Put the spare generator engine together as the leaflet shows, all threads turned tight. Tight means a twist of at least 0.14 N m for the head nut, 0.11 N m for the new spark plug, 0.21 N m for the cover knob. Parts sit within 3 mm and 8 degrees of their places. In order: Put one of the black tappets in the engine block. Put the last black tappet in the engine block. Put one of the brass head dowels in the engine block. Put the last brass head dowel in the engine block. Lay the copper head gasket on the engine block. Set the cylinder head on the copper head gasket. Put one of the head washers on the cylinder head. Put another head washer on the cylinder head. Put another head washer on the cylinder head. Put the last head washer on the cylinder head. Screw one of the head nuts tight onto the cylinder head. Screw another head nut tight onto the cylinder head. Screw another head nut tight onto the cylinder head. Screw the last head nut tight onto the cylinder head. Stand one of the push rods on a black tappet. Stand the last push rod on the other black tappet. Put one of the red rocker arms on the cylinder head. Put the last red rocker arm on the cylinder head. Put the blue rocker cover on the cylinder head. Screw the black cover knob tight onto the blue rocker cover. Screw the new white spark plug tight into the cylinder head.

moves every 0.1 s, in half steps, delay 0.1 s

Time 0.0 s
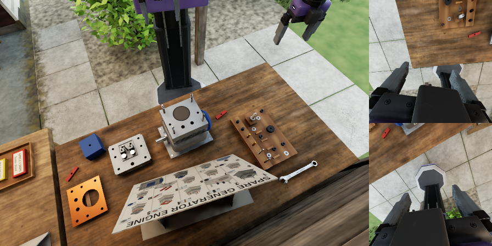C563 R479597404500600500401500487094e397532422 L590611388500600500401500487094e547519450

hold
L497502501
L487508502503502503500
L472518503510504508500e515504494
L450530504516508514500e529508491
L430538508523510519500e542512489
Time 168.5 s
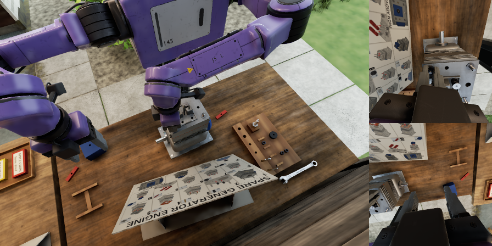C563 R438606288500600500409500459061e374576337 L486632316500600500494500600012e560569356

L500500500500642500500e502560494
L500500500500644500500
L500500500500644500500e497554497
L500500500500644500500e496556501
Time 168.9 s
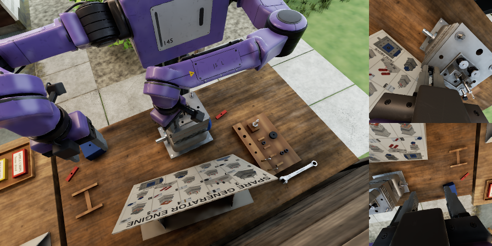C563 R438606288500600500409500459061e374576337 L486632316500600500570500571012e560579355

L500500500500642500500
L500500500500642500500e491552501
L500500500500642500500
L500500500500644500500e488554504
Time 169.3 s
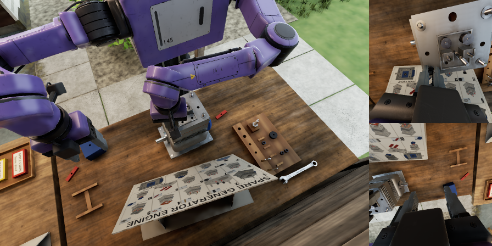C563 R438606288500600500409500459061e374576337 L486632316500600500600500496012e560587356

L500500500500644500500
L500500500500644500500
L500500500500644500500
L500500500500644500500
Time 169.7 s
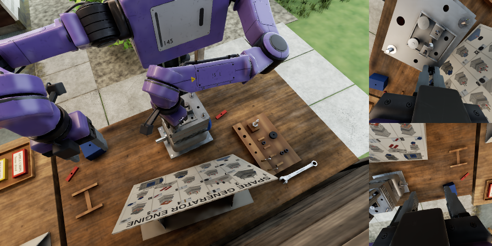C563 R438606288500600500409500459061e374576337 L486632316500600500563500423012e558595356

L500500500500644500500
L500500500500642500500e478544509
L500500500500634500500e465562516
L501500498500596500500
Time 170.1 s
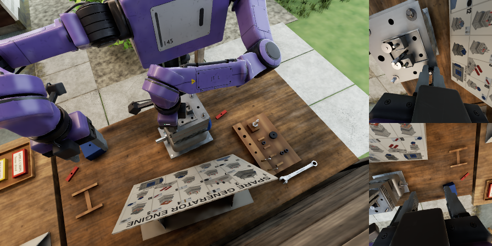C563 R438606288500600500409500459061e374576337 L486632316500600500485500401012e555601357

L501500498500552500500
hold
hold
hold
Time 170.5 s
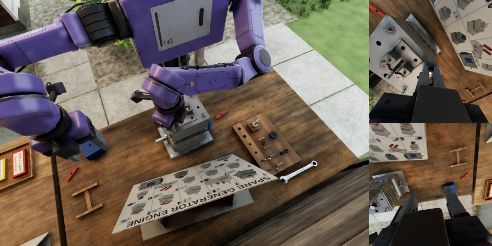C563 R438606289500600500409500459061e374576337 L486632316500600500454500411012e552608359

L501498498500500500510
hold
hold
L499500502
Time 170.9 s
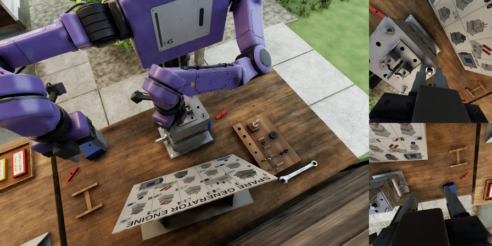C563 R438606288500600500409500459061e374576337 L486632316500600500454500411022e552608359

L499500504500490500500
L499500504500452500500
L499500502500408500500
L500500500500374500500
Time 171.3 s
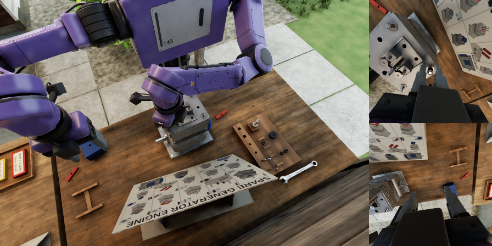C563 R438606288500600500409500459061e374576337 L486632316500600500467500406022e552607359

L503500499500360500500
L503500499500358500500e525446489
L502498501499358502500
L500500500499358502500e518456496
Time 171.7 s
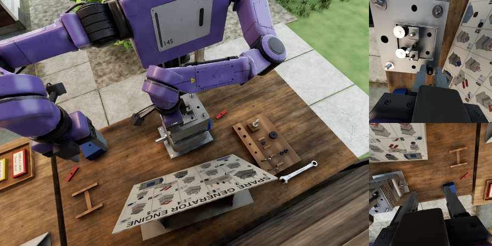C563 R438606288500600500409500459061e374576337 L486632316501600500544500410022e557597357

L500498500500356500500
L500500500500356500500e511454498
L500500500500356500500
L500500500500358500500e507454498
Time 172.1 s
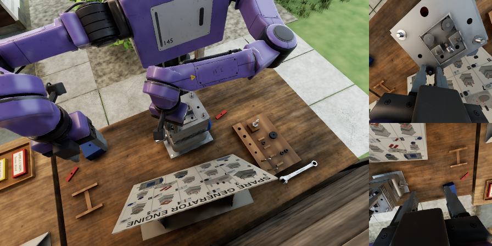C563 R438606288500600500409500459061e374576337 L486632316500600500596500473022e559589356

L500498500500358500500
L502498501500358500500e506448502
L500498500500356500500e503448503
L500500500500356500500
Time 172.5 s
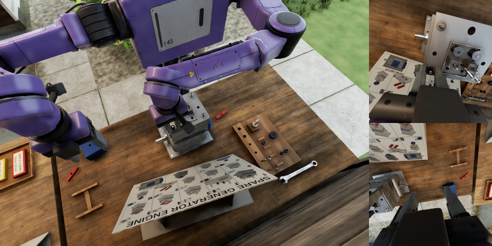C563 R438606288500600500409500459061e374577337 L486632316500600500585500553022e560580355

L500498500500356500500e496446505
L500500500500358500500
L501500503500358500500e495446509
L499500502500358500500e489448509
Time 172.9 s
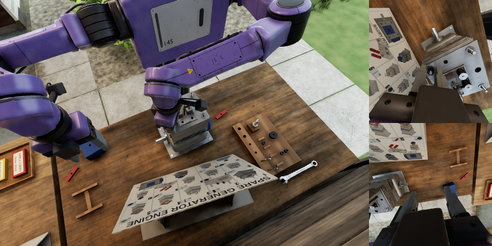C563 R438606288500600500409500459061e374577337 L486632316500600500517500599022e560571356

L500498500500356500500e489454509
L500498500500356500500e487458508
L500498500500356500500
L502500501500358500500e483452513
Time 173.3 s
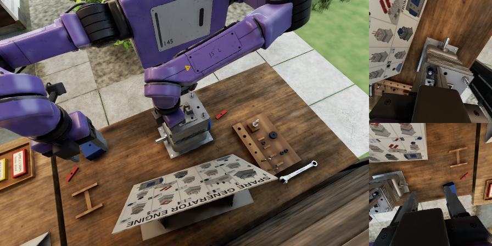C563 R438606288500600500409500459061e374576337 L486632316500600500438500578022e558562358

L502500501500358500500
L500500500500358500500e475452517
L500500500500356500500
L500500500500356500500e468452521
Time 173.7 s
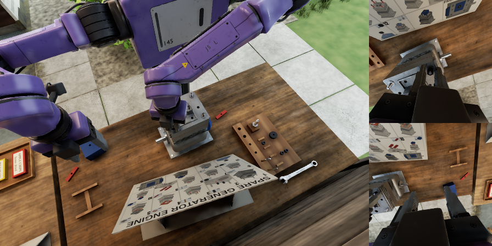C563 R438606288500600500409500459061e374576337 L486632316500600500400500507022e554554360

L500498500498356499500
L502498501498358499500e462454525
L502498501498366499500e468464521
L502500501499404502500
